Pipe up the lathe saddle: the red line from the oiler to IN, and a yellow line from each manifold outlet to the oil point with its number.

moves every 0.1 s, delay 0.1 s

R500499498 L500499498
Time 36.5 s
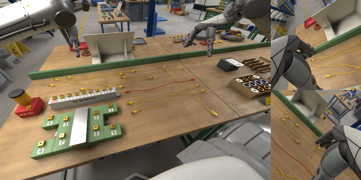C544 R574556372500600500453500588104t509490633i525612635m507613635r489613631e639558304 L437554370500600500547500412104t509510633i525388635m507387635r489387631e390533285 E472544

E510501
E533503
E559505
E573506
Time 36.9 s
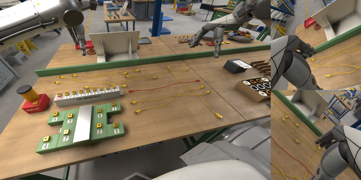C544 R584556366500600500460500592104t509490633i525612635m507613635r489613631e644558294 L447554374500600500540500408104t509510633i525388635m507387635r489387631e394533294 E477545

E563505
hold
hold
hold
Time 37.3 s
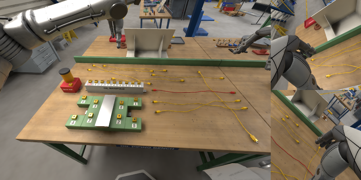C546 R615555343500600500483500599104t509490633i525612635m507613635r489613631e656558257 L484554384500600500517500401104t509510633i525388635m507387635r489387631e413533319 E491546

hold
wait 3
Lm500501500
Li498500500m499513501r500507501
Li495500500m498546486r499535497
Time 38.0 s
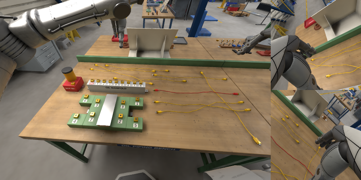C546 R617555341500600500485500599104t509490633i525612635m507613635r489613631e656558256 L486554384500600500515500401104t509510633i525388635m506389635r489387631e414533320 E491546

Li493500500m499556464r499564471
Li494500500m501544452r501555448
Lm501519465r500527448
Lm501505485r501506474
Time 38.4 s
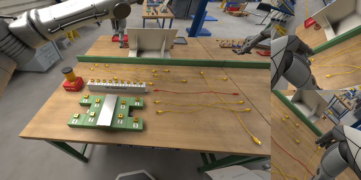C546 R617555341500600500485500599104t509490633i525612635m507613635r489613631e656558256 L486554384500600500515500401075t509510633i517388635m506450593r488455590e414533320 E491546

Lm501502493r501501493
Lm501500495r500500496
Lm500500496
hold
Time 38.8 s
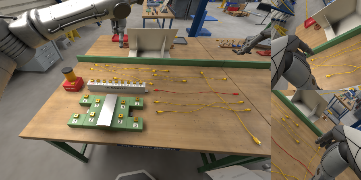C546 R617555341500600500485500599104t509490633i525612635m507613635r489613631e656558256 L486554384500600500515500401074t509510633i517388634m507453581r489456573e414533320 E491546

hold
hold
Ri498500500m499486499r500495501
Ri495500500m498458489r499471498
Ri493500500m500441463r499437474
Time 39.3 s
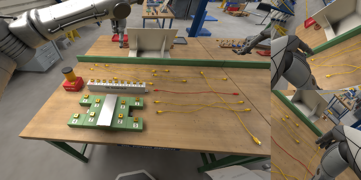C546 R617555341500600500485500599101t509490633i524612635m506602635r489609632e656558256 L486554384500600500515500401074t509510633i517388634m506453580r489456571e414533320 E491546

Ri494500499m501455449r500440447
Rm502480461r505468450
Rr502493472
Rm500499495r500499491
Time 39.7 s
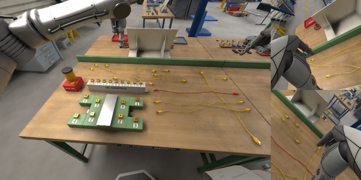C546 R617555341500600500485500599072t509490633i517608636m506547583r489543579e656558256 L486554384500600500515500401074t509510633i517388634m506453580r489456571e414533320 E491546

Rr500500494
Rr500501496
hold
hold
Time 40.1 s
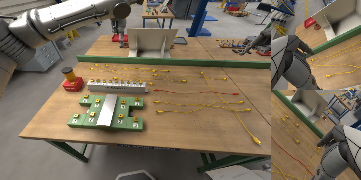C546 R617555341500600500485500599071t509490633i517608636m506547580r490543572e656558256 L486554384500600500515500401074t509510633i517388634m506453580r489456571e414533320 E491546

hold
R498499499
R497500501
R496502504e499501506
R494505506499501501500e498503511
R491508509498501502500e498503512
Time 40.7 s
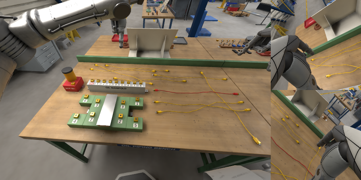C546 R615556343500600499485501599071t509490633i517608636m506547580r490543572e656558257 L486554384500600500515500401074t509510633i517388634m506453580r489456571e414533320 E491546

R489510512498501502500e498504513
R486511514499501502500e496504518
R483512516499501501500e495506522
R480512518498501501500e494505525
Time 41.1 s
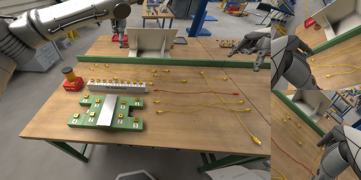C546 R610561349497600496486503599071t509490633i517608636m506547580r490543572e655560263 L486554384500600500516500401074t509510633i517388634m506453580r489456571e414533320 E491546

R477513519498501501500e493503526
R475514520498501501500e492502527
R472514521498501500500e491501529
R470513521498501499500e489498531
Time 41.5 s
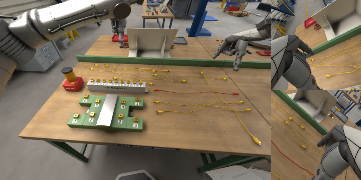C546 R600568358496600492488508599071t509490633i517608636m506547580r490543572e652560274 L486554384500600500516500401074t509510633i517388634m506453580r489456571e414532319 E491546

R469511520499501498500e488495531
R468510519500501497500e487495531
R467510519500501496500e486492531
R468507518500501496500e485487530 L499498499
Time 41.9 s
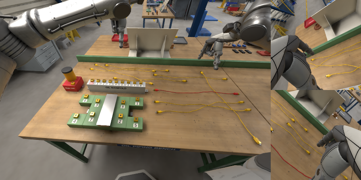C546 R588573367500599489490511599071t509490633i517608636m506547580r490543572e647558287 L486553384500600500515500401074t509510633i517388634m506453580r489456571e414533319 E491546

R470506516501501495500e485486528
R472505515502501494500e485484525
R475504513502501494500e486481522
R479501512503502493500e484478521
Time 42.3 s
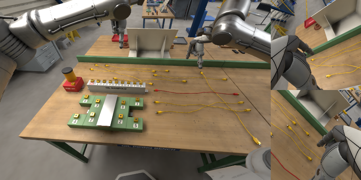C546 R576577374509599489492511599071t509490633i517608636m506547580r490543572e640551299 L486554384500600500515500401074t509510633i517388634m506453580r489456571e414533319 E491546

R482500511504502493500e485478518
R485499509504502493500e485479516
R488497508504502494500e487480513
R492497507504502494500e488483511
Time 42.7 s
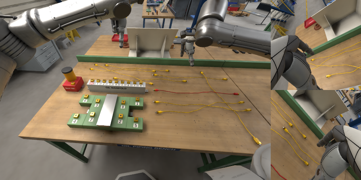C546 R569577380519598493497508600071t509490633i517608636m506547580r490543572e634541306 L486553384500600500515500401074t509510633i517388634m506453580r489456571e414532319 E491546

R494496505503502494500e489482509
R496496504503502495500e490483507
R497496504503502495500e493486505
R499496503503501496500e494491504
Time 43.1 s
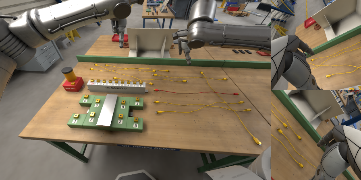C546 R568576383527596497500503600071t509490633i517608636m506547580r490543572e630533310 L486554384500600500515500401074t509510633i517388634m506453580r489456571e414533319 E491546

R499496501502501497500e495492503
R499497500e496495503
R499498499501500499500e496497503
R499499499e498500502
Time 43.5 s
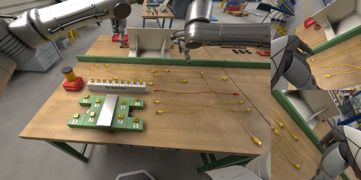C546 R568575384531595499502501600071t509490633i517608636m506547580r490543572e628529310 L486554384500600500515500401074t509510633i517388634m506453580r489456571e414533319 E491546

hold
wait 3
R499498498
R498497497
hold
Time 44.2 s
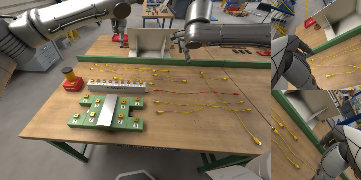C546 R568574384531595499502500600071t509490633i517608636m506547580r490543572e628528310 L486554384500600500515500401074t509510633i517388634m506453580r489456571e414532319 E491546

hold
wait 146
B498498499
B492493497
B483485494
